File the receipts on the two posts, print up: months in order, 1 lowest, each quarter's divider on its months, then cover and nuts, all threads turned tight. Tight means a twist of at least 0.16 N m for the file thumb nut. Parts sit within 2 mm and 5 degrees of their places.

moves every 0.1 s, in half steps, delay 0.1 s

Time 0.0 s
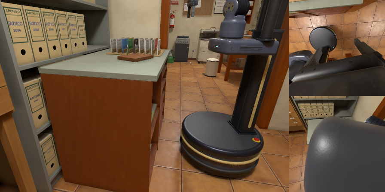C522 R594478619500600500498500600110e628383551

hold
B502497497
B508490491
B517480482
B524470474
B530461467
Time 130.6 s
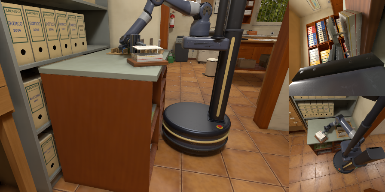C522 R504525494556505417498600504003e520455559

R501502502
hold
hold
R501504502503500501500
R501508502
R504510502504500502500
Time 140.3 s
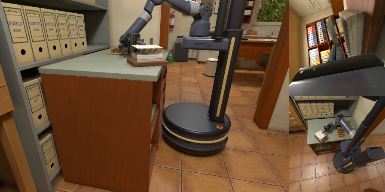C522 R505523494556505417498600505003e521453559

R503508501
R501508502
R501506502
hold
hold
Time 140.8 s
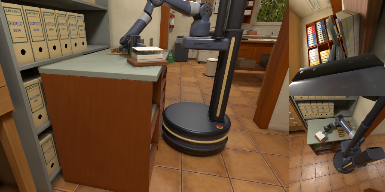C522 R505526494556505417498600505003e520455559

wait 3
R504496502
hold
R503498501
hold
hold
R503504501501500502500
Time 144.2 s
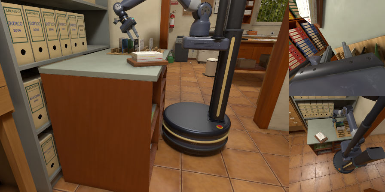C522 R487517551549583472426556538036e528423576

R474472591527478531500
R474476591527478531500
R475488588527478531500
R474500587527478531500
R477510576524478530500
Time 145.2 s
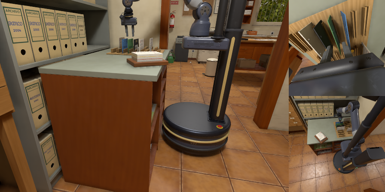C522 R475515588504598521402500519036e540407581

hold
hold
hold
R504516500500500500490
R504532500500502500482
R503532501
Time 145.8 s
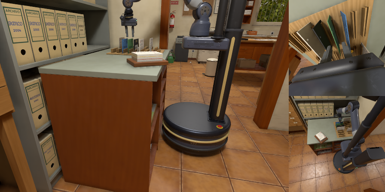C522 R475517588504598521402500518030e540408581

R503524501498500501491
R503516501
R503508501500500500488
hold
hold
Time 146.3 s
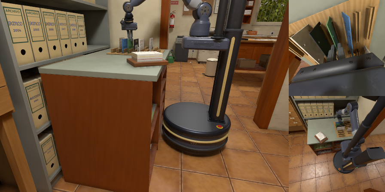C522 R475524588505598521402501519002e537411581

hold
R503496501
R503480501
R503460501
R501432502
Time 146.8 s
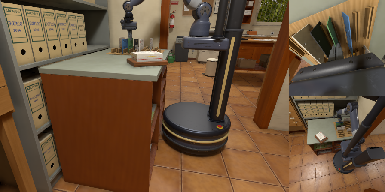C522 R475519588504598521402501519001e539409581

R502410499
R504398495498502497500
R508396486493504492500
R516410468485512483500
R524430446478518474500
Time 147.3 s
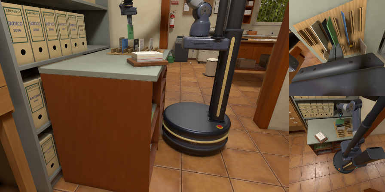C522 R476496585509598517403505522001e547401581

R528462428476520470500
R532484412473520469500
R534496406472520468500
R534496406471522466500
R533496405471522466500
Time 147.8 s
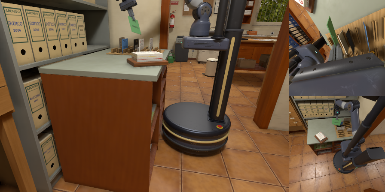C522 R485488561540591487416542535001e541406578

R533496405472522468500
R534496406472522468500
R533496405472522468500
R531506406472522468500
R530518408472522468500
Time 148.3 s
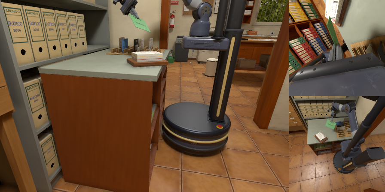C522 R493487537558571459438570535001e537412575

R528540412473520469500
R525558416476520470500
R523570420477520472500
R523574424478520474500
R522574427478520474500
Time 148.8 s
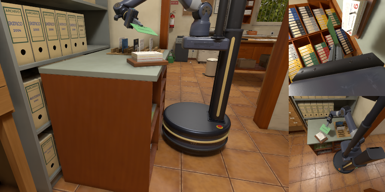C522 R500500514564541435467591525001e529424569

R521574428478518474500
R517574434478518474500
R514568445479520475500
R511554463483516480500
R509538476487510486500
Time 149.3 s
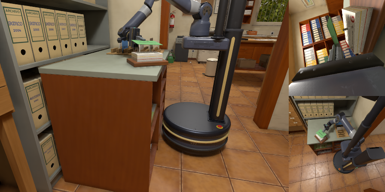C522 R504520495558509419495600508001e521448560

R506520490493506492500
R503508498
hold
hold
R503502501
R503504501
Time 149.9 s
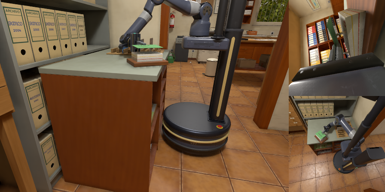C522 R505523494556505417499600505001e521452559

R501504502
R501506502
R503508501
R503508501
R501506502
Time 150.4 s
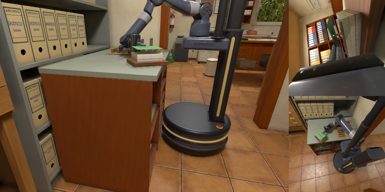C522 R505525494556505417499600505001e520454559

hold
hold
R503504501503500501500
R503510501504500502500
R501512502505500504500
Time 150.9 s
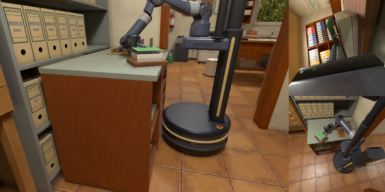C522 R505527494556506417498600507001e520455559

R501510502506500503510
R503506501505500501507
hold
hold
R502500503
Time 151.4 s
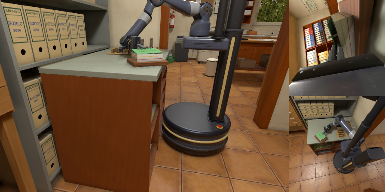C522 R505529494556510418497599510005e520455559

R498498508
R493498516
R486496527
R484494532501500502500
R490496534508494509500
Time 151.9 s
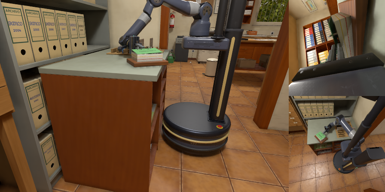C522 R502528498556510418497599510006e520455561

R500496535515488517530
R505494548520482526500
R506492566524480530500
R504486579527478531500
R503482581527478531500
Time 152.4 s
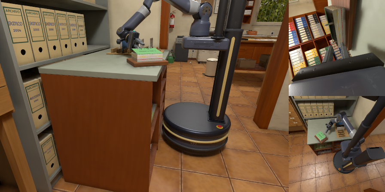C522 R501527512561535429474593524030e521445566

R504478583527478531500
R504476583526478529500
R502474587527478531500
R501474585527478531500
R501472585525476532500
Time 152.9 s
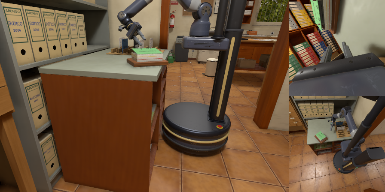C522 R501521534558567454443574536036e528426572

R501472585527476531500
R499472586527478531500
R497472587527478531500
R496474585527478531500
R498478584527478531500
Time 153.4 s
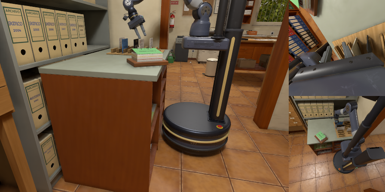C522 R500514558541590485418544536036e540409576

R496488585527478531500
R495500584527478531500
R496510572526480529500
R496514558522482526500
R495512540519486521500
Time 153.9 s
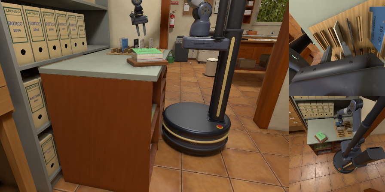C522 R498514581512598514403508523036e552397580

R498510524514490515500
R500506512
R500504504
hold
R503500501
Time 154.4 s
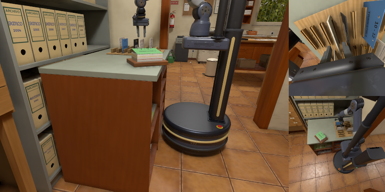C522 R497516584504598521402500519036e553397579

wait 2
R503516501500500500490
R504530500500500500482
R503532501
R503526501500500500476
R501516502
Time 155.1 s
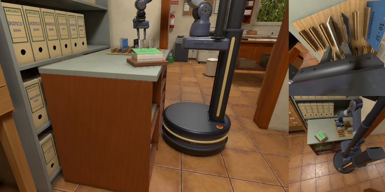C522 R497521584505598521402501519036e550399579

R501506502500500500468
hold
R503500501
hold
R502496499
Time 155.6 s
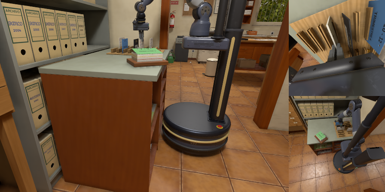C522 R497523584505598521402501519003e548400579

R502484499
R502464499
R502440496496502498500
R505424488493504492500
R510436469485512483500
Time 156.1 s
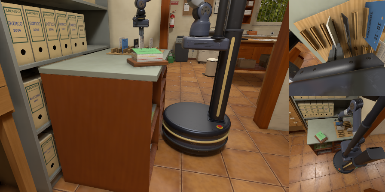C522 R497516583505598520402501519003e552397579

R509460448479518475500
R509480432476518470500
R510492422473518469500
R512498417473520469500
R513498414473520469500
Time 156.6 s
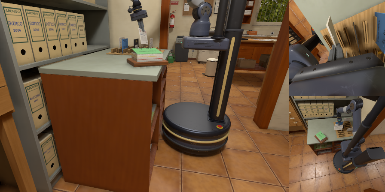C522 R500506568529596499409528531003e550398578

R511496415473520469500
R510496413473522469500
R508496414473522469500
R508494414473520469500
R509496416474520471500
